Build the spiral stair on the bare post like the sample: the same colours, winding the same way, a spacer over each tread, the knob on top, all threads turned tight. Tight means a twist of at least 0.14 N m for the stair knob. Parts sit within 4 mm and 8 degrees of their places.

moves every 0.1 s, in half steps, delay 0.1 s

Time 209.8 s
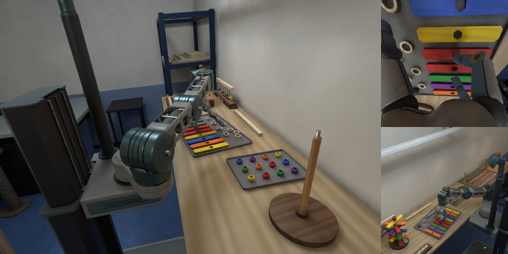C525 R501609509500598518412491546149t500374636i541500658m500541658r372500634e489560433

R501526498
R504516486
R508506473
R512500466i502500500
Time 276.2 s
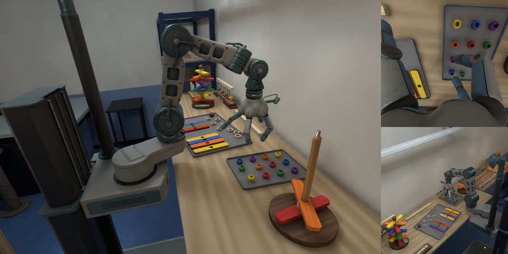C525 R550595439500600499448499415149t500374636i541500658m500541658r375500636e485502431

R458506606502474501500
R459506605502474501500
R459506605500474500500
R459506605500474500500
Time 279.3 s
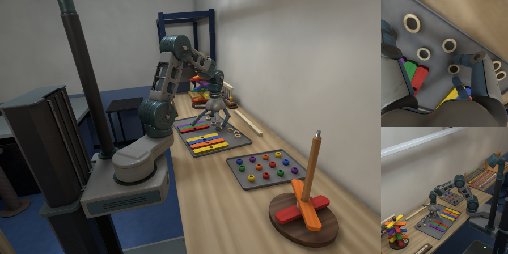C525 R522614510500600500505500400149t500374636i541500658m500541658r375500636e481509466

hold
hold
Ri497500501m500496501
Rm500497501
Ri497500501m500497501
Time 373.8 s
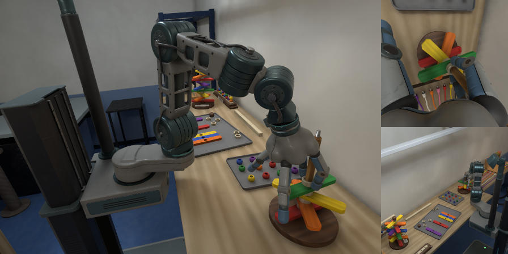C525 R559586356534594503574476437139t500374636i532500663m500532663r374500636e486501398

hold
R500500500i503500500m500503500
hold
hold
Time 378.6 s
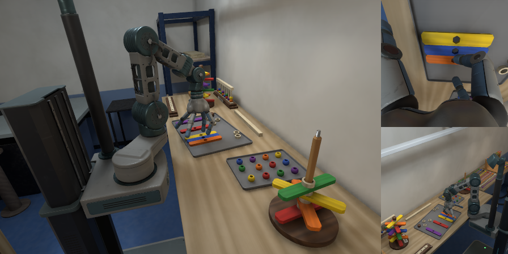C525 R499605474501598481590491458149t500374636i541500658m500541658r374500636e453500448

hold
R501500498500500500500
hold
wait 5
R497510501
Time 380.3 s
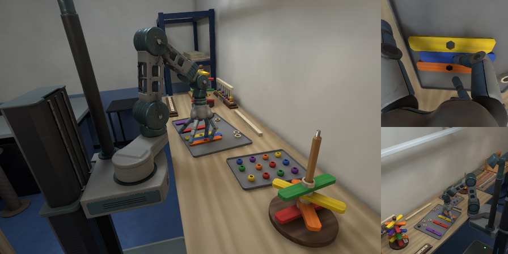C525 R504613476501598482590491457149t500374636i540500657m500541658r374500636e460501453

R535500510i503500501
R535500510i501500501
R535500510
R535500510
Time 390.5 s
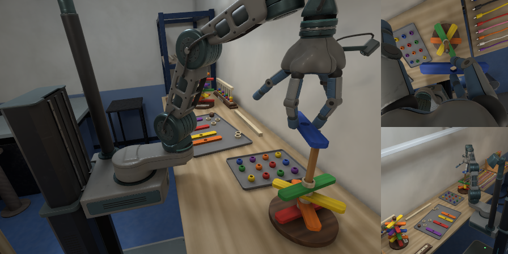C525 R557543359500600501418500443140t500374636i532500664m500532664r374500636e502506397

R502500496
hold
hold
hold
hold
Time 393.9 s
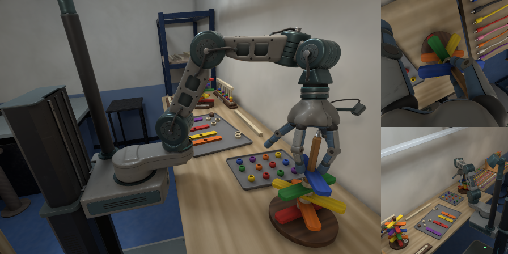C525 R567578363494596473416481449140t500374636i531500664m500533664r374500636e509508407

R501526503489498504500
R499524502
R500514500
R500504500
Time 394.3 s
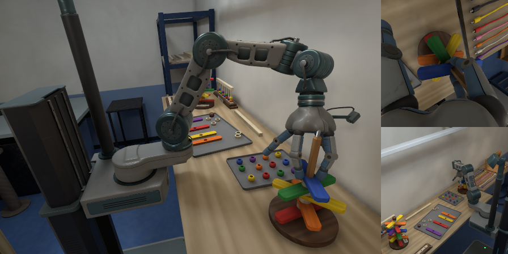C525 R567583363492594467417475450140t500374636i532500664m500533664r374500636e511509410

hold
hold
Ri504500500m500504500
hold
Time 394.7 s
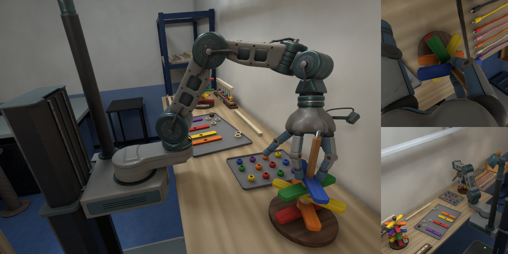C525 R567583363492594467417476450140t500374636i532500664m500533664r374500636e510509410

hold
Ri504500499m500504499
Ri504500499m500504499
Ri504500499m500504499
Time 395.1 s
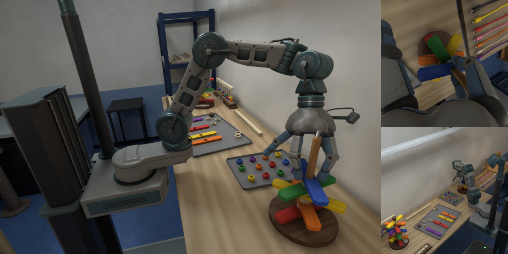C525 R567583363493594467417476450145t500374636i536500664m500537664r374500636e510509410

Ri504500499m500504499
Ri504500499m500504499
Ri504500499m500504499
Ri504500499m500504499
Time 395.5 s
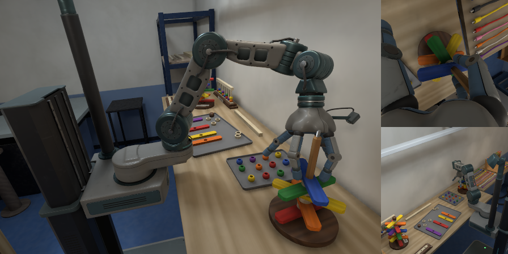C525 R567583363493594467417476450149t500374636i541500663m500542663r374500636e510509410

Ri504500499m500504499
Ri504500499m500504499
Ri504500499m500504499
R501496507503500499500i501500498m500500498
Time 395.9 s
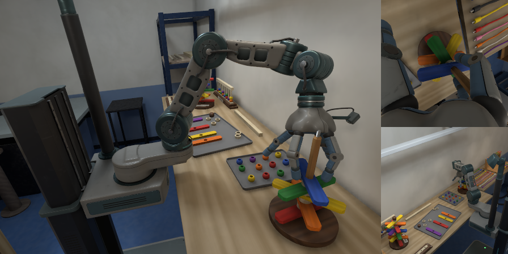C525 R567583363493594467417476450154t500374636i545500662m500546662r374500636e510509410

R505490518508500497500i499500498m500498498
R509480537518500495500i497500498m500496498
R513468557529502494500i496500498m500496498
R512462572534500494500i496500498m500496498
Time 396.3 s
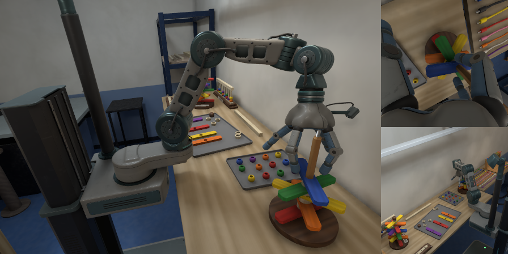C525 R568580369495597475417482448152t500374636i544500660m500544660r374500636e509508410

R506462580532496493500m500497498
R492464587529492494500
R471472595521488497500
R454480598514482498500
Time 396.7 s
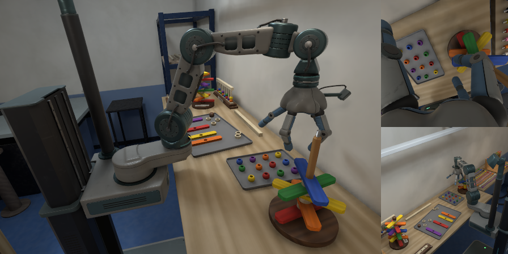C525 R568573387499600496418497443148t500374636i541500658m500541657r374500636e503506412

R443488601507478499500
R439492600503478499500
R441500601502478501500
R447504603502476501500
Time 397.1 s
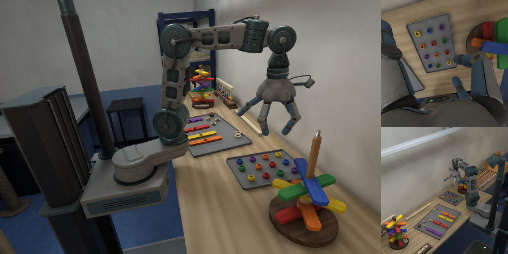C525 R557571408501600499428500431148t500374636i541500658m500541657r374500636e488502422

R453510604501476503500
R457516604501476503500
R462522604500476500500
R464524605500476500500
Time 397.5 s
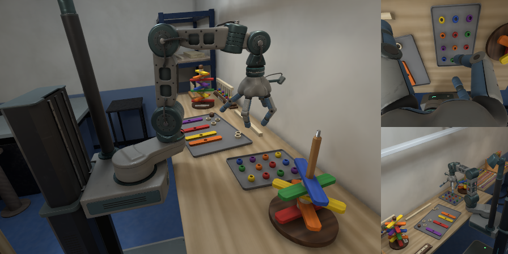C525 R547573429500600500441500419148t500374636i541500658m500541657r374500636e476501431

R466524605502476501500
R467526606502478501500
R468526604502478501500
R466526604500478500500
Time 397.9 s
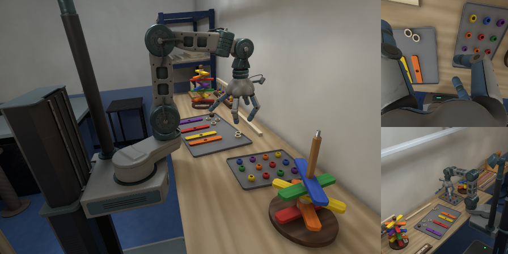C525 R540579451500600500455500411148t500374636i541500658m500541657r374500636e471501437

R468526604500476500500
R468528604500476500500
R469526603502476501500
R469526603503476499500
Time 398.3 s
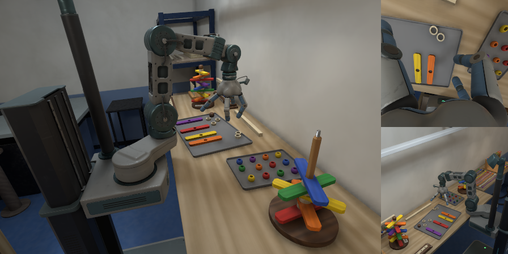C525 R533585473500600499471499404148t500374636i541500658m500541657r374500636e470501443

R469526603503476499500
R466528604502478501500
R466526604500478500500
R469526603501476498500
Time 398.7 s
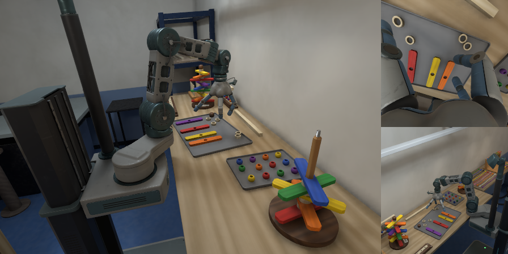C525 R526590495499600499487499401148t500374636i541500658m500541657r374500636e472503452

R469526603503476499500
R469528603502478501500
R471528599502478501500
R473532589503480499500
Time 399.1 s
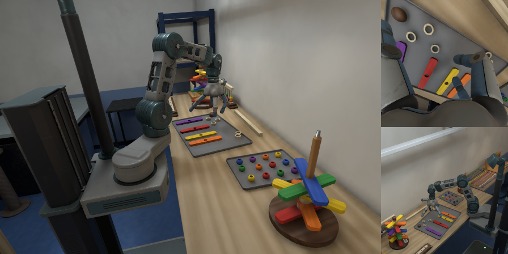C525 R520596517499600499504499400148t500374636i541500658m500541657r374500636e474507464

R481542564503484499500
R488550539
R497544516500496500500
R499530502
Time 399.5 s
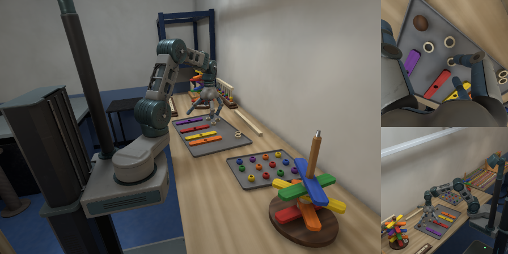C525 R516605529499600499513500401148t500374636i541500658m500541657r374500636e476512475

hold
R501504498
hold
hold
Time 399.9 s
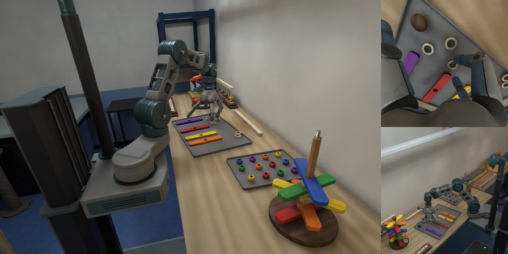C525 R516608529500600499514500401148t500374636i541500658m500541657r374500636e477513476

hold
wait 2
R499508497
R500518496
R499526497
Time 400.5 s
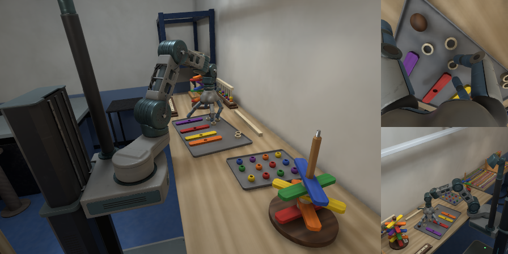C525 R516609528500600499514500401148t500374636i541500658m500541657r374500636e477514476

R501528498
R499524497
R500518500
R500510500
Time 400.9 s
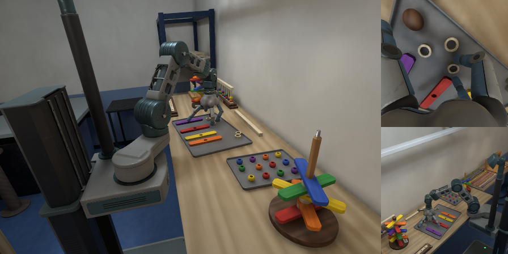C525 R516614528500600499514499401148t500374636i541500658m500541657r374500636e478515477

hold
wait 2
Ri497500501m500497501
hold
Ri497500501m500497501
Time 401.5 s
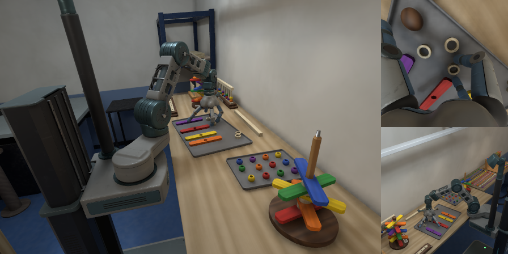C525 R516615528500600500514500401148t500374636i540500658m500540657r374500636e478515478

Ri497500501m500497501
Ri497500501m500497501
Ri497500501m500497501
Ri497500501m500497501
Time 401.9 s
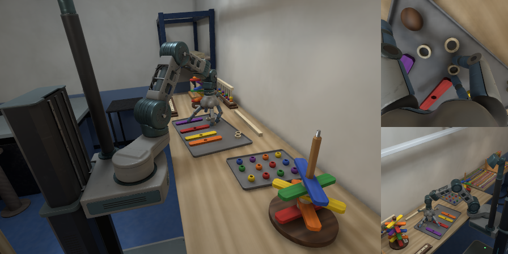C525 R516615528500600500514500401144t500374636i536500659m500536659r374500636e478515478

Ri497500501m500497501
Ri497500501m500497501
Ri497500501m500497501
Ri497500501m500497501
hold
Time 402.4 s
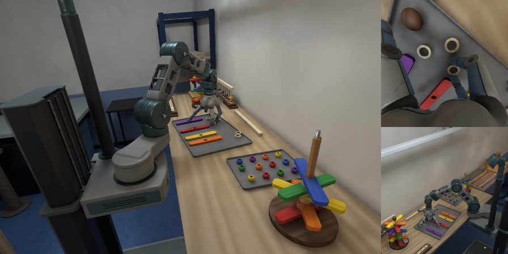C525 R516615528500600500514500401140t500374636i533500661m500533661r374500636e478515478

Ri497500501m500497501
R499490497
R500476496
R505462480
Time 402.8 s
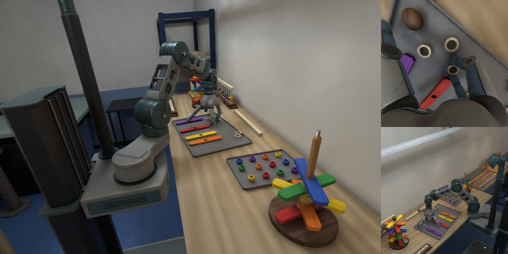C525 R516614528500600500514500401140t500374636i532500663m500532662r374500636e478515477

R513452453i496500500m500497500
R520448425
R523450409
R524454403500500500500
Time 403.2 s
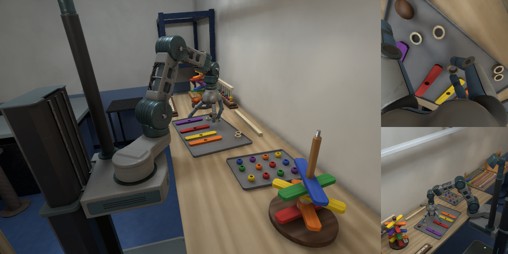C525 R519604517500600500514500401140t500374636i532500663m500532663r374500636e476509469

R526456399
R525456397
R525456397
R526456399
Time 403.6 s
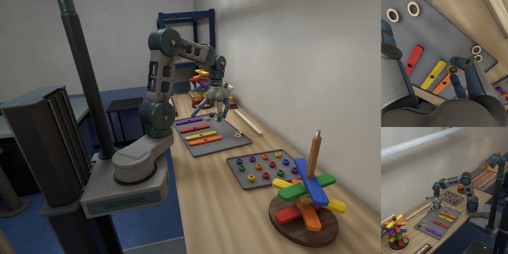C525 R524595496500600501514501401140t500374636i532500663m500532663r374500636e473503455

R526456399
R526456399
R526456399
R526456399
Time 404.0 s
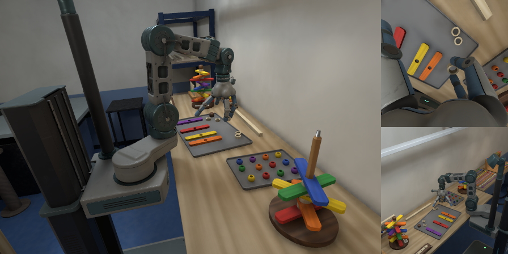C525 R529585475500600501514501401140t500374636i532500663m500532663r374500636e468501443

R526456399
R527454400
R527454400
R526456399
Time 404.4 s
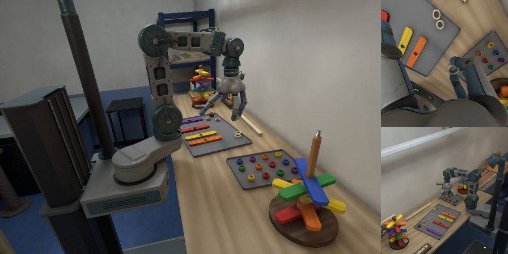C525 R534576454500600501514500401140t500374636i532500663m500532663r374500636e466500434

R526456399
R526456399
R526456399
R526456399
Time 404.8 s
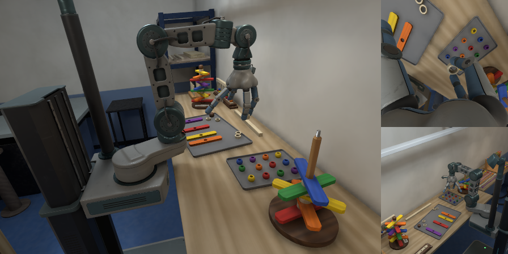C525 R540567433500600500514500401140t500374636i532500663m500532663r374500636e467501429

R526456399
R526458399
R526458399
R525458401
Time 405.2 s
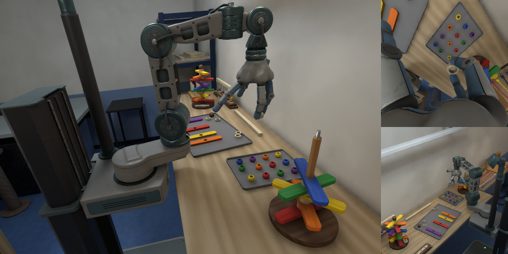C525 R545557412500600500514500401140t500374636i532500663m500532663r374500636e473500423

R527456402
R526456399
R526460397500500500500
R527466396
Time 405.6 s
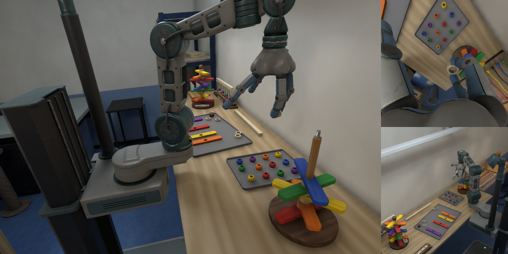C525 R550548391500600500514500401140t500374636i532500663m500532663r374500636e482500414

R527472396
R526480393
R527488391
R526496397
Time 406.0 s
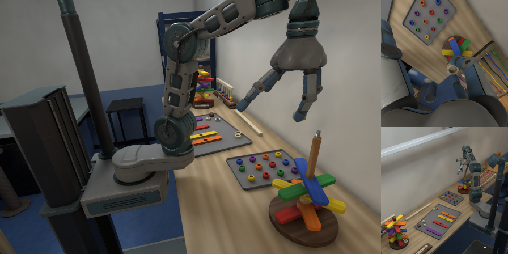C525 R556543369500600501514501401140t500374636i532500663m500532663r374500636e494502400

R523502409
R518506429
R512506452
R506504474
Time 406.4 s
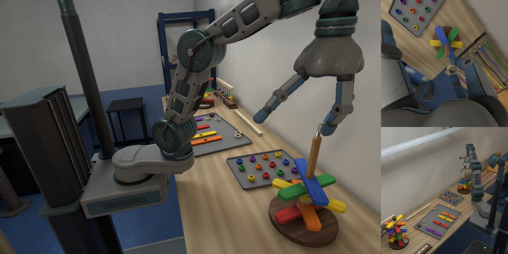C525 R560543352500600501514501401140t500374636i532500663m500532663r374500636e503507386

hold
hold
hold
hold
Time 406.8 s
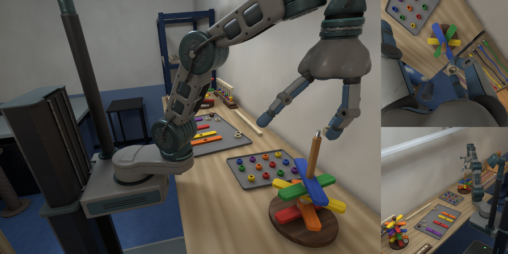C525 R560543350500600500514500401140t500374636i532500663m500532663r374500636e505508384

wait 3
R502502514
R503504530
R502506547
R500508551
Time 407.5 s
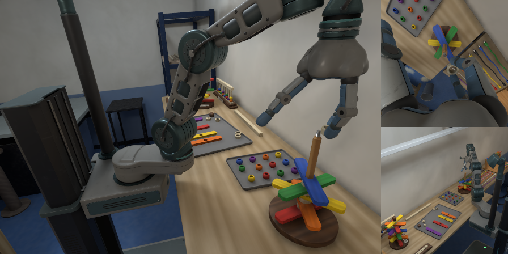C525 R561544352500600500514500401140t500374636i532500663m500532663r374500636e504507386

R501516536
R500526518
R500528504
R499524502
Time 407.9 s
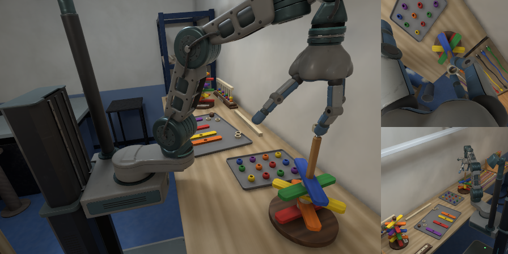C525 R561547360500600500514500401140t500374636i532500663m500532663r374500636e501505392

R500520500
R500518500
R500510500
hold
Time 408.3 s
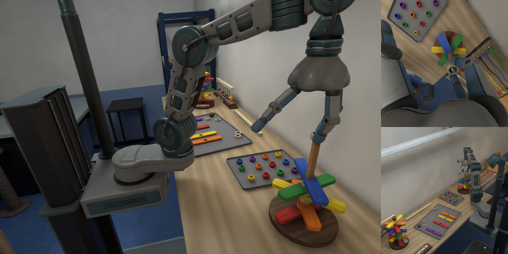C525 R561552360500600500514500401140t500374636i532500663m500532663r374500636e500505394

hold
R500516500
R500536500
R500562500
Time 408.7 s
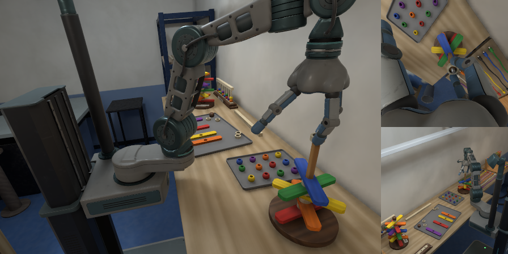C525 R561553360500600500514500401140t500374636i532500663m500532663r374500636e499505394

R500578500
R499574502499500497500
R499558502496500494500
R497540501491500487500
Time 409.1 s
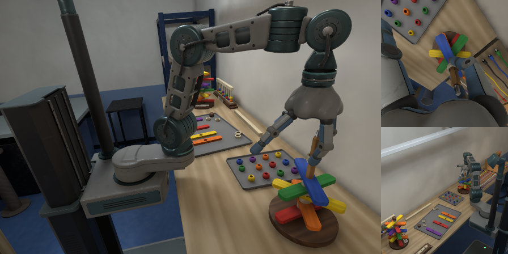C525 R561568360500600500514500401140t500374636i532500663m500532663r374500636e498504396

R495528502486500482500
R494520504483500479500
R496520505482500478500
R496522503482500478500
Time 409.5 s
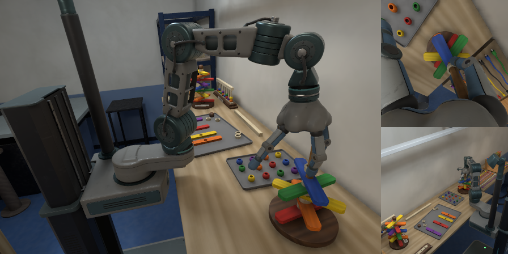C525 R561575360512599492513490401140t500374636i532500663m500532663r374500636e491502402

R496520503483500479500
R496518503490500484500
R499514502494500490500
R500510500
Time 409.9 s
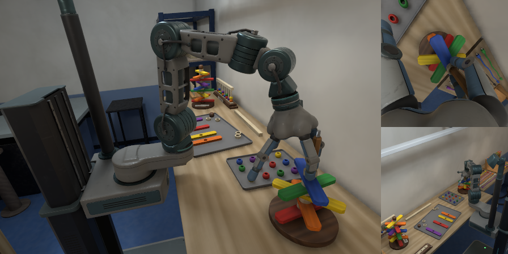C525 R560579361526595481511478403140t500374636i532500663m500532663r374500636e484501409

R500504500498500499500
hold
hold
Ri503500500m500503500
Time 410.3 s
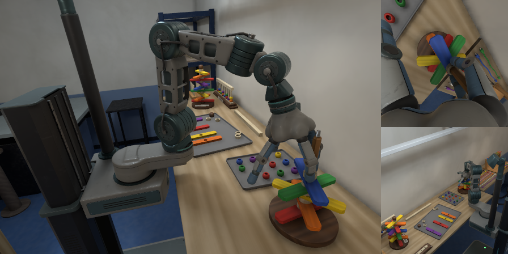C525 R560580361527594479510476403140t500374636i532500663m500532663r374500636e483501410

hold
hold
Ri503500500m500503500
Ri503500500
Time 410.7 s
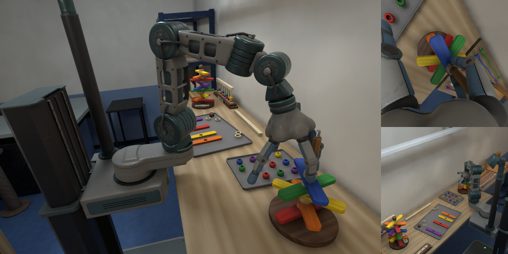C525 R560580361527594480510476403143t500374636i535500664m500536663r374500636e483501410

Ri503500499m500503499
Ri503500499m500503499
Ri503500499m500503499
Ri503500499m500503499
Ri503500499m500503499
Ri503500499m500503499
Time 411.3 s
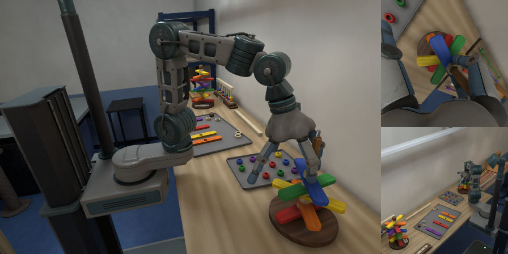C525 R560580361527594480510476403148t500374636i540500662m500540662r374500636e483501410

Ri503500499m500503499
Ri503500499m500503499
R496496505501500503500i504500498m500501498
R486490511506500507500i502500498m500500498
R471478524511500514500i500500498m500498498
R452466535518500522500i497500498m500498498
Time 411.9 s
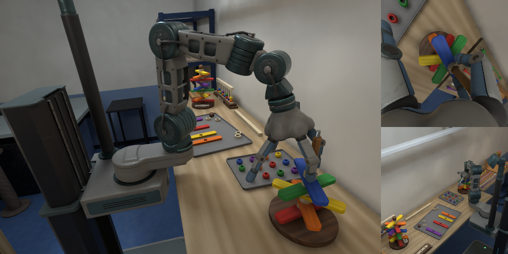C525 R559579362525595481511478403151t500374636i544500660m500543659r374500636e483501410

R441462550522500528500i497500498
R435466562521498530500
R437476576517494526500
R442490590512488517500e459500527
